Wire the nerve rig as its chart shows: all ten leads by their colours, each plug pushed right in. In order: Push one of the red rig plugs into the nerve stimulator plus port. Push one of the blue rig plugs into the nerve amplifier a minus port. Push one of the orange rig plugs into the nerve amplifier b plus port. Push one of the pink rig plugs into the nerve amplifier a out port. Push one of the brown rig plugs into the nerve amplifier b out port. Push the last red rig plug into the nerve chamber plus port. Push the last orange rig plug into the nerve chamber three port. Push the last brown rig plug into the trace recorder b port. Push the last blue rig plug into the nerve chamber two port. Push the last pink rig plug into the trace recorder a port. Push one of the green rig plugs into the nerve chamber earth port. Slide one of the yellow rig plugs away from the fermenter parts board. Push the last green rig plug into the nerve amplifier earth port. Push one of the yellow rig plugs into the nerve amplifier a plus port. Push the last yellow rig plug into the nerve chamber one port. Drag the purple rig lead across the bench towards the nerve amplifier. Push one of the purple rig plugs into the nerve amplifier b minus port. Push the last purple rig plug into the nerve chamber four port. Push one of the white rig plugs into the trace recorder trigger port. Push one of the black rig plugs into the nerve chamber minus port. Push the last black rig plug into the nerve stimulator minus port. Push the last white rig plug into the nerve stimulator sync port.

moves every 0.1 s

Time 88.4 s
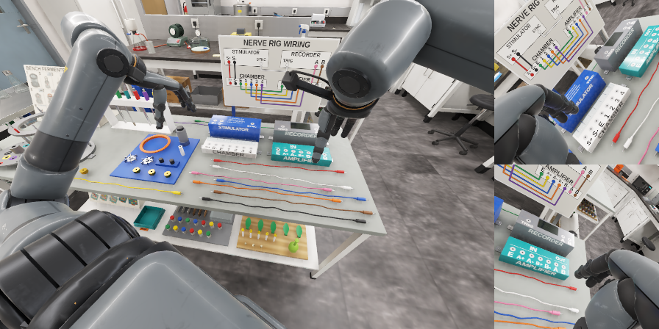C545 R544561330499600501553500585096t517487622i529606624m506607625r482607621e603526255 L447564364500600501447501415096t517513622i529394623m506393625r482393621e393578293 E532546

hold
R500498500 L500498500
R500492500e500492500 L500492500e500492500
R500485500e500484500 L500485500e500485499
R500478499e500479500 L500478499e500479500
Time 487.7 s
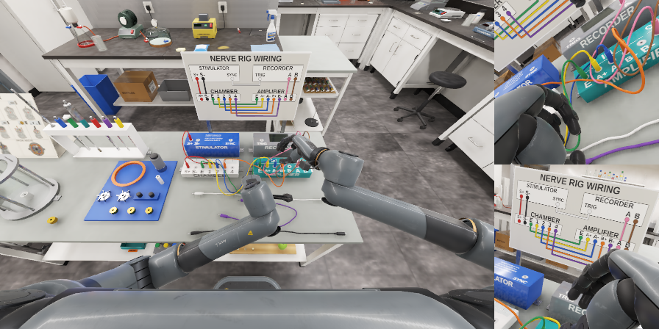C552 R530613351450582527499468595028t517525623i526569625m506569625r487540567e621578254 L504647330501600503520502402008t517471608i525436609m506456575r487459566e434621258 E500552

R481500504498501510500 L472519507498485501500e497502491
R481500503498501509500 L477528505498488501500e497502491
R485500502498501507500 L487530503499493500500e497502493
R489500502498501505500 L496525501e498501496
R494500501499501503500 L500514500
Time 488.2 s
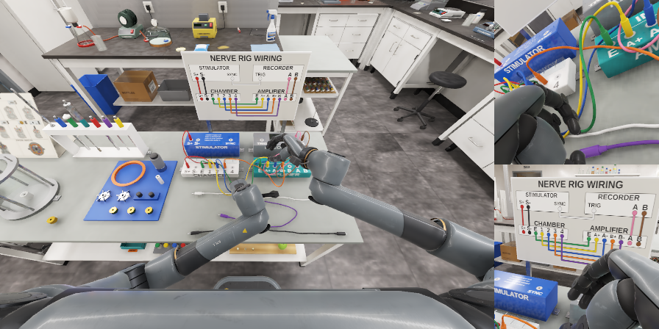C552 R521612353439575525505472596028t517525623i526569625m506569625r487540567e616586257 L495658332500600500537500407008t517471608i526436609m506456575r487459567e433622254 E500552

hold
hold
hold
L500500500
L499502499
L498504499
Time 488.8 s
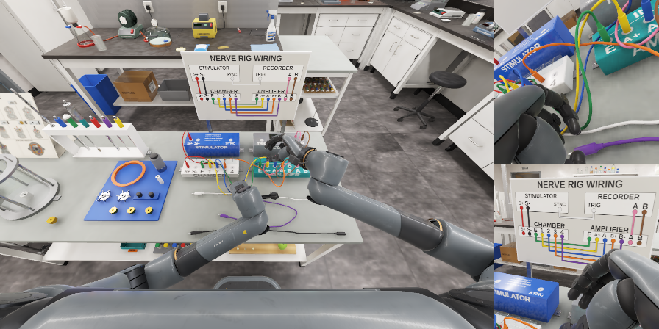C552 R520612353438575525506472596028t517525623i526569625m506569625r487540567e616587257 L494661332500600500537500407008t517471608i525436609m506456575r487459567e432622253 E500552

L497505499500499500500
L497505499
L498505500
L499506500
L500506500
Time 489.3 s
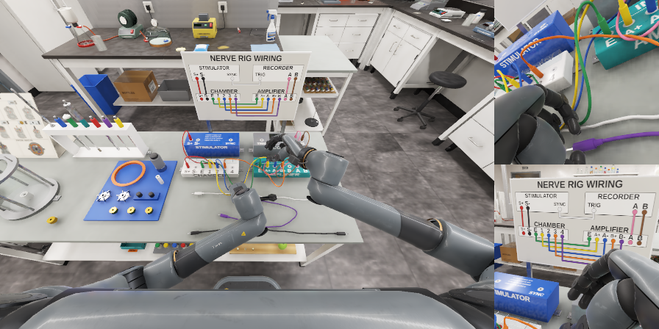C552 R520612353438575525506472596028t517525623i526569625m506569625r487540567e616587257 L493663331500600500538500407008t517471608i525436609m506456575r487459567e432622253 E500552

L500506500
L500505500
L500505500
L500505500
L500504499
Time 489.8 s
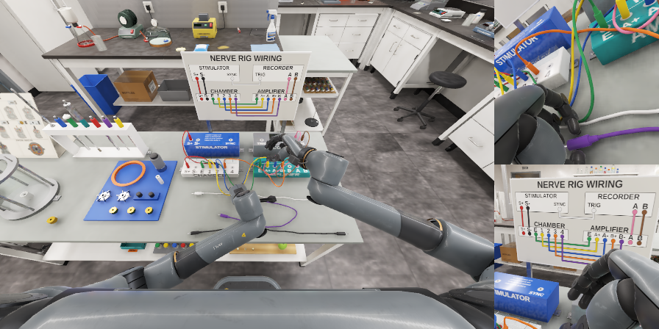C552 R520612353438575525506472596028t517525623i526569625m506569625r487540567e616587257 L493666332500600500538500407008t517471608i526436609m506456575r487459567e432622252 E500552

L500500500
L500499500
L500500500
hold
Li500500501
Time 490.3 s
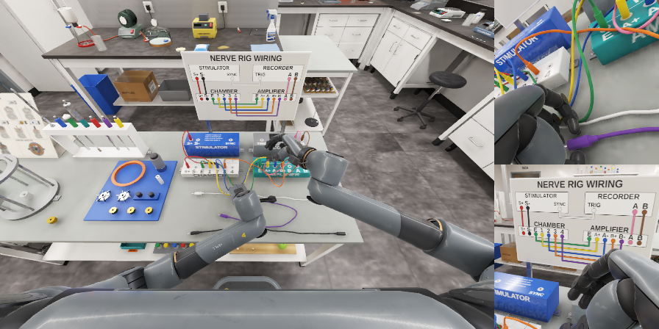C552 R520612353438575525506472596028t517525623i526569625m506569625r487540567e616587257 L493666331500600500538500407008t517471608i526436609m506456575r487459567e432622252 E500552

hold
hold
Lt500497500i500503500
Lt500495500i500505500
Li500506500
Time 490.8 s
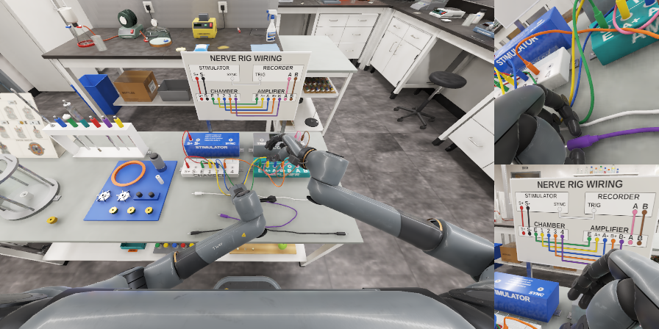C552 R520612353438575525506472596028t517525623i526569625m506569625r487540567e616587257 L493666332500600500538500407004t517468608i525439609m506456575r487459567e432622252 E500552

Li500506500
Lt500498500i500506499
L500501499i500506499
Lt500501499i500502498
Lt501497498i500505497m500500498r500500498
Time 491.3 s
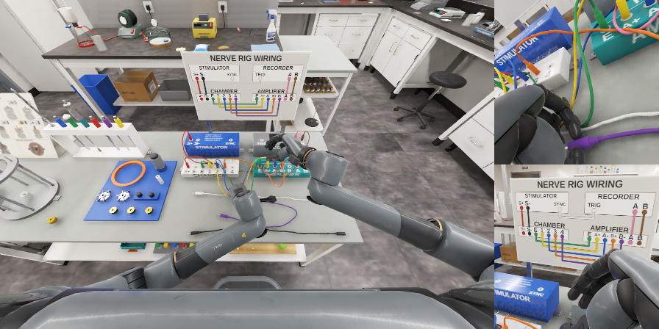C552 R520612353438575525506472596028t517525623i526569625m506569625r487540567e616587257 L493666331500600500538500407001t517468608i525444609m506456575r487459567e432622252 E500552

Lt501494498i500506497m500500497r500500497
Lt501494498m500500497
Lm500500497r500500497
Lm500500497r500500497
Li500506497m500500497r500500497
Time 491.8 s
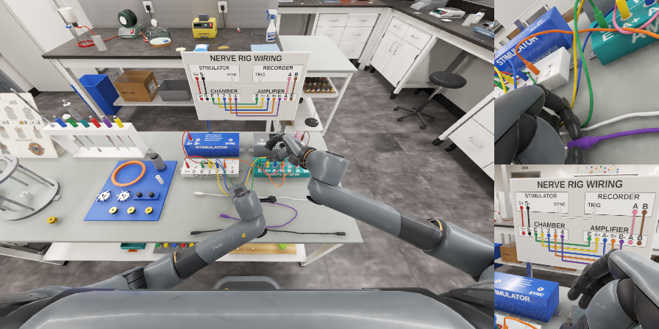C552 R520612353438575525506472596028t517525623i526569625m506569625r487540567e616587257 L493666331500600500538500407000t517466607i525444609m506456570r487459562e432622252 E500552

L500499500t501494498i500507497m500500497r500500497
L500490500t501491496i499510495m500500497
L499479500m500500497r500499497
L494467499498501496500t502490496i499510494m500500497
L488462498496502492500
